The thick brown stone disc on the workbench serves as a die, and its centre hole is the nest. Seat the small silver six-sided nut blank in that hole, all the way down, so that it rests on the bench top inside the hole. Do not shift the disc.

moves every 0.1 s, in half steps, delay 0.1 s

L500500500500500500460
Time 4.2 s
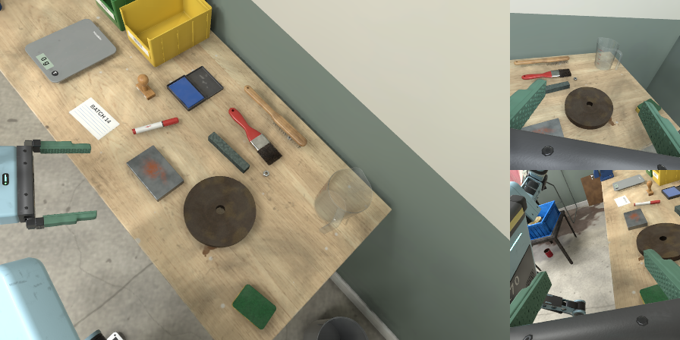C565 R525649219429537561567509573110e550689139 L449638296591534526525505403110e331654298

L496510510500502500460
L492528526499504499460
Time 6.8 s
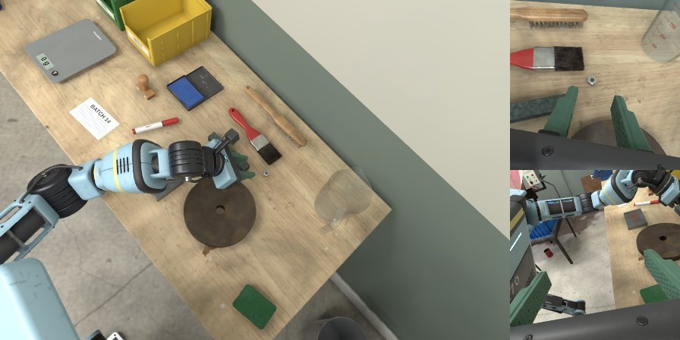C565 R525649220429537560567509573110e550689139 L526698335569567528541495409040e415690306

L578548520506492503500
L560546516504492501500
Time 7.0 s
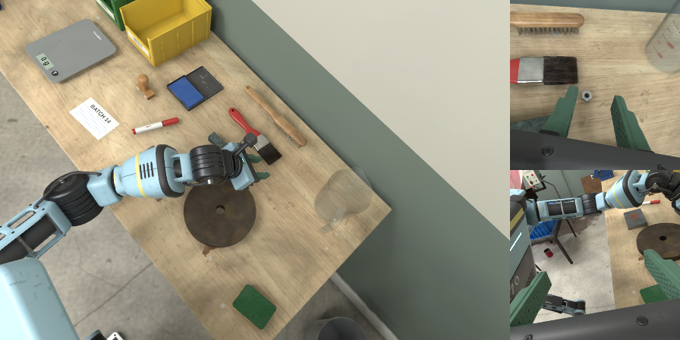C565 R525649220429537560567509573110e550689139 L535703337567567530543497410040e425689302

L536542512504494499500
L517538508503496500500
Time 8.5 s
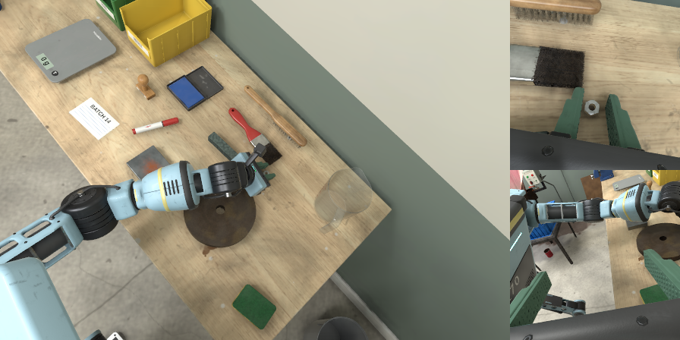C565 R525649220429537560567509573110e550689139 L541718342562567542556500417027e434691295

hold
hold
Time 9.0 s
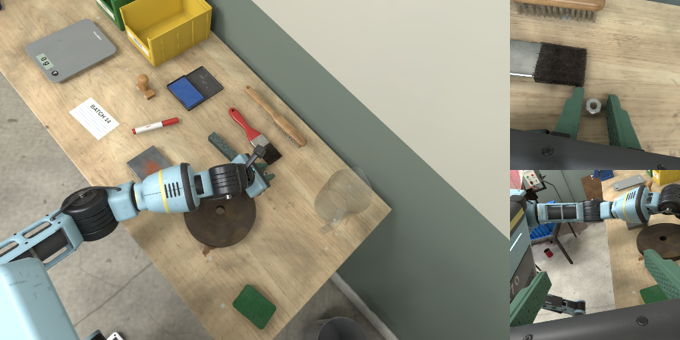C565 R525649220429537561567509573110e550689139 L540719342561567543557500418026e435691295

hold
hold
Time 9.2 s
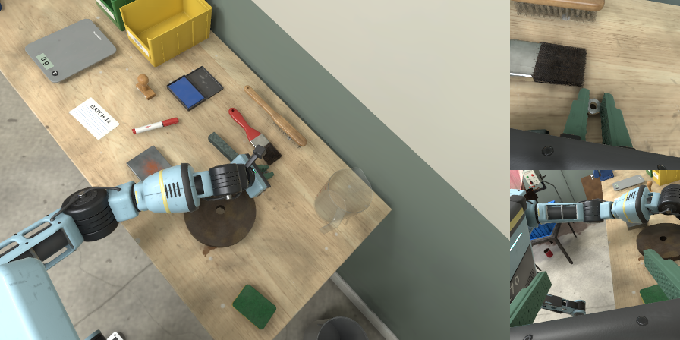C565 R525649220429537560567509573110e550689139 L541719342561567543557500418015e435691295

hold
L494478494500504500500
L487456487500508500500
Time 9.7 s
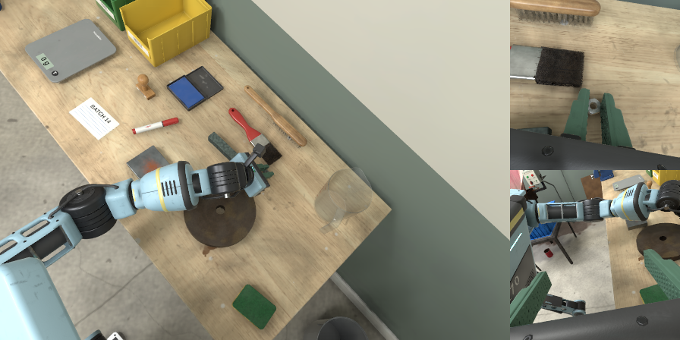C565 R525649220429536560567509573110e550689139 L539714340562567541555500417015e433690296

L430454437500514500500
L423470430499516501500
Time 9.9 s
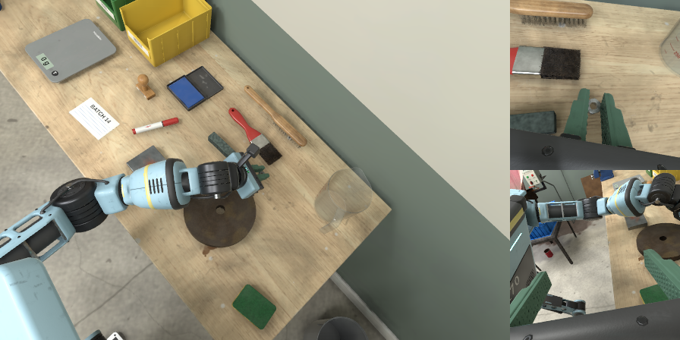C565 R525649219429536561567509573110e550689139 L534707335564567538551500414015e426692300

L420486427499516501500
L421496429499516501500
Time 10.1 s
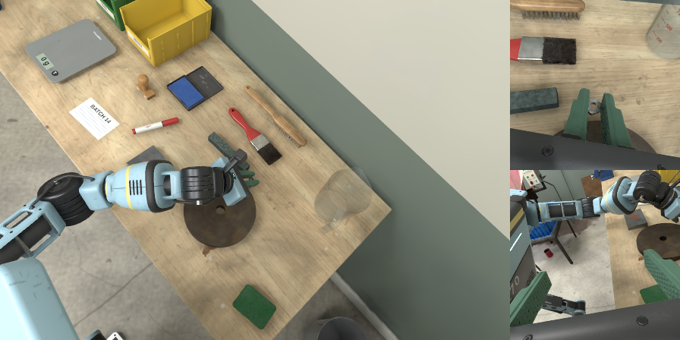C565 R525649219429536561567509573110e550689139 L526704327566567535546500411015e418694304

L430506434497514500500
L441514446497512500500
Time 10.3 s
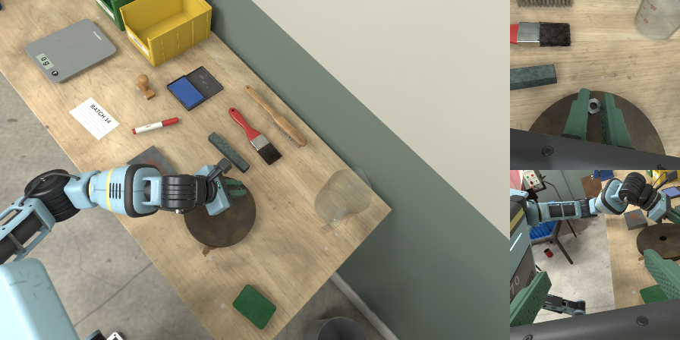C565 R525649219429536561567509573110e550689139 L517703320568567531541501409015e410697306

L461524462499508501500
L477528478500506500500
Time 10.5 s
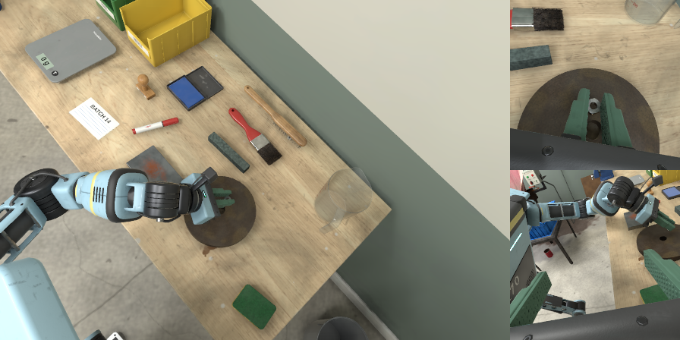C565 R525649219429536561567509573110e550689139 L511704313569567527537500407015e403699307

L490518490500504500500
hold
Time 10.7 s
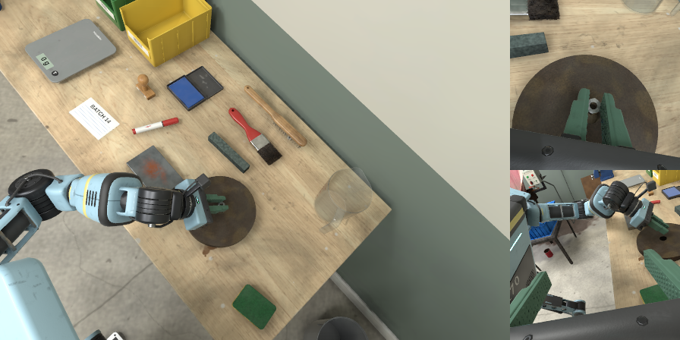C565 R525649219429536561567509573110e550689139 L508707311570567526535500406015e400701307

hold
hold
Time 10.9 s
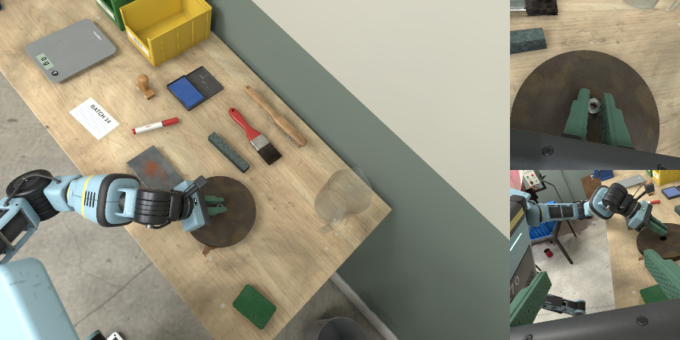C565 R525649220429537560567509573110e550689139 L508708311570567525534500406015e400701307

L501512499
L503522500
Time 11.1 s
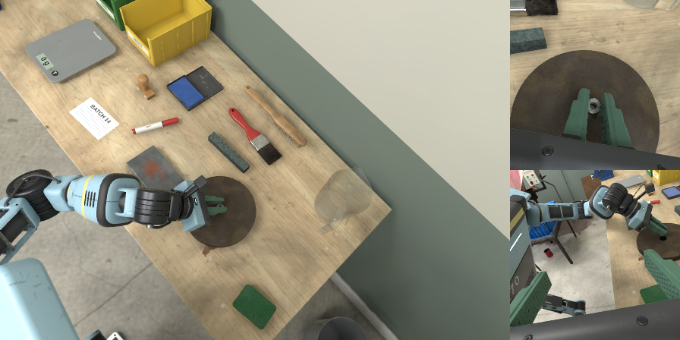C565 R525649220429537560567509573110e550689139 L508708311570567525534500406015e400701307

L503522500
L501518499
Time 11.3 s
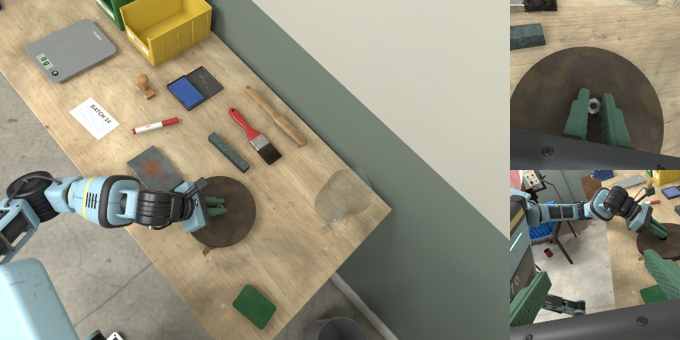C565 R525649220429537560567509573110e550689139 L508711311570567525534500406015e399702306

L501514499
L500508500
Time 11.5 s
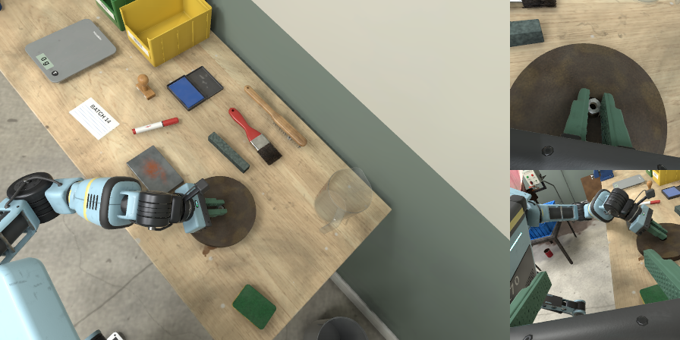C565 R525649220429537561567509573110e550689139 L508713310570567525534500406015e399703306

hold
hold
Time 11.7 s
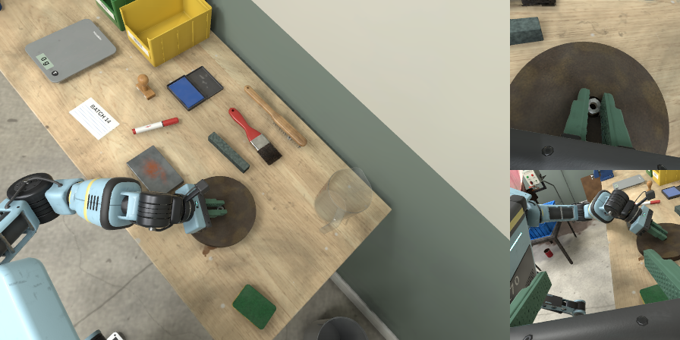C565 R525649220429537561567509573110e550689139 L508713310570567525534500406015e399704305

L500500500
hold
L500500500500500500521
hold
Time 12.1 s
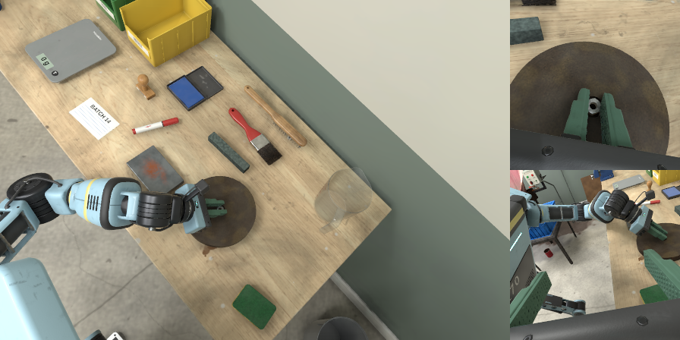C565 R525649219429537561567509573110e550689139 L508713310570567525534500406015e399704305

hold
hold
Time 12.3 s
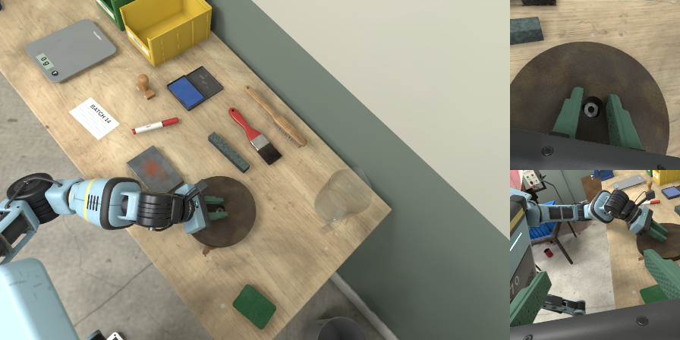C565 R525649220429537561567509573110e550689139 L508713310570567525534500406036e399704305

L500498500
L500480500
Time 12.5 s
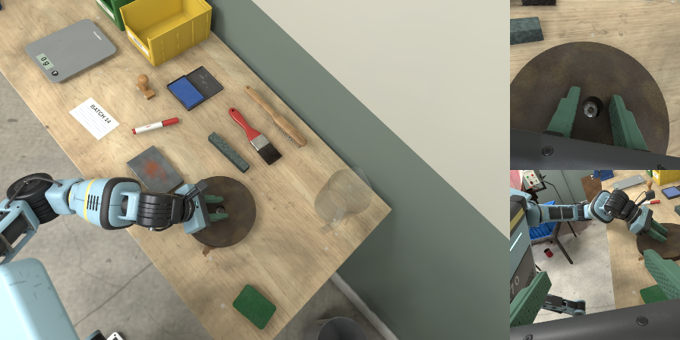C565 R525649219429537561567509573110e550689139 L508713310570567525534500406036e399704305

L499456499
L496434499
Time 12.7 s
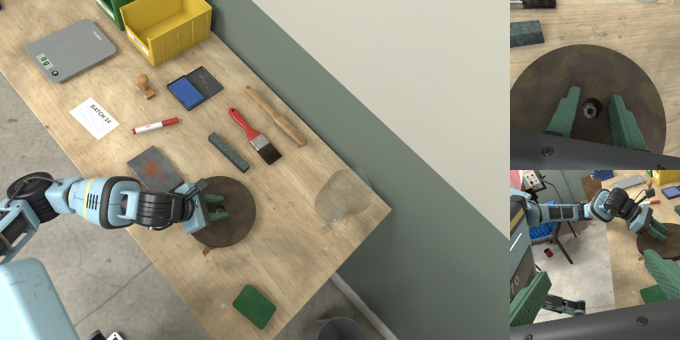C565 R525649220429537560567509573110e550689139 L508710310570567525534500406036e399703306

L493424499
L490422499
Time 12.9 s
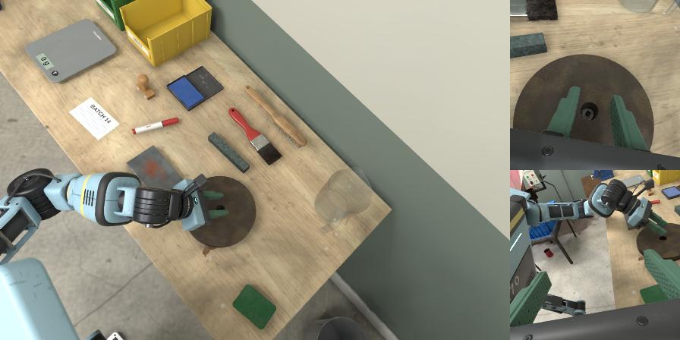C565 R525649219429536560567509573110e550689139 L508703310570567525534500406036e401700307

L489430497
L490440496
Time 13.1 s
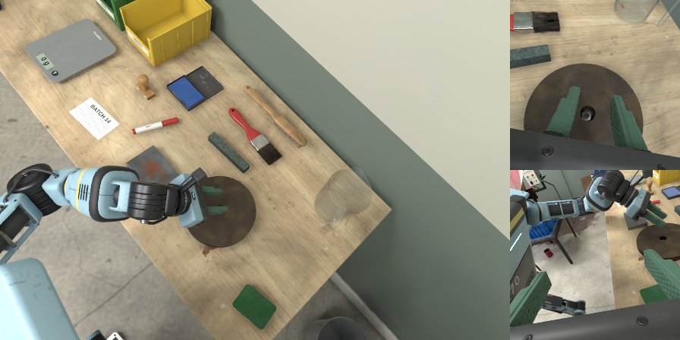C565 R525649220429536560567509573110e550689139 L507694310570567525534500406036e402696308

L490450496
L494472497
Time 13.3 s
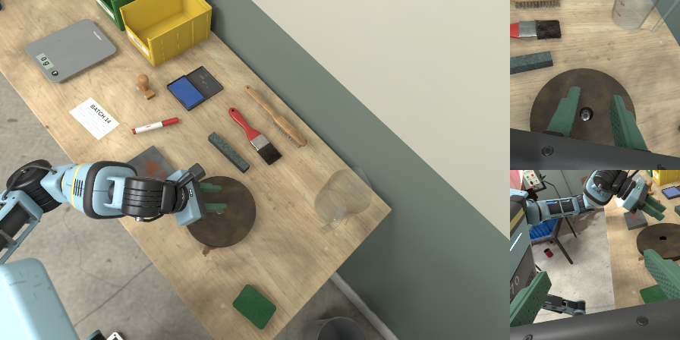C565 R525649219429536561567509573110e550689139 L505688309570567525534500406036e403693309

hold
hold
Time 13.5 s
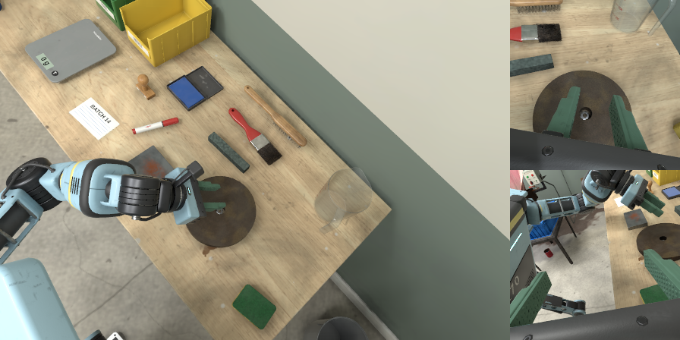C565 R525649219429536561567509573110e550689139 L505686309570567525534500406036e404691310

hold
hold
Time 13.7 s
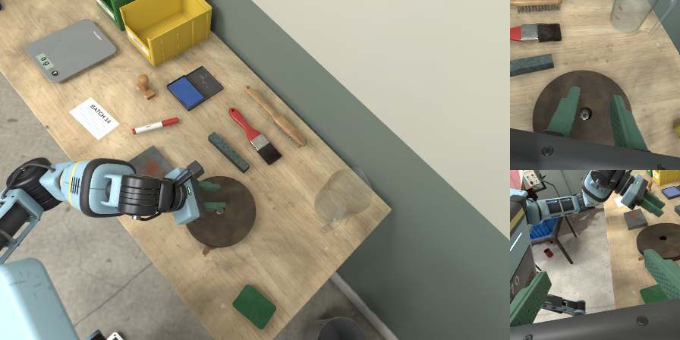C565 R525649220429537560567509573110e550689139 L505686309570567525534500406036e404691310

hold
hold
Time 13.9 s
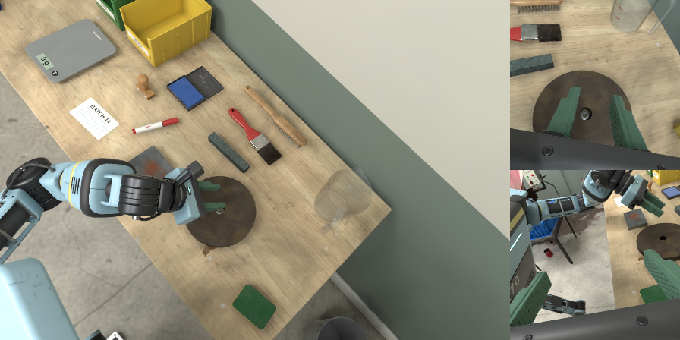C565 R525649219429537560567509573110e550689139 L505686309570567525534500406036e404691310

hold
hold
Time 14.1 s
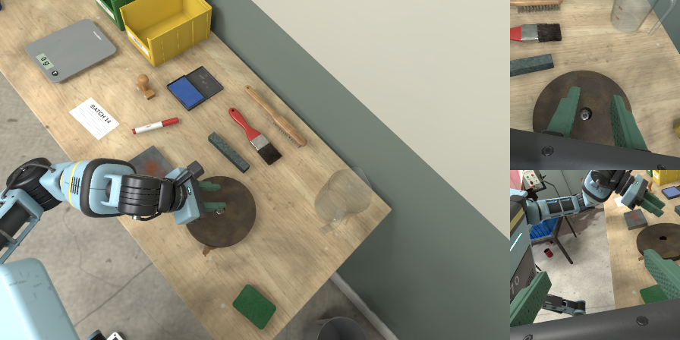C565 R525649220429537560567509573110e550689139 L505686309570567525534500406036e404691310

done
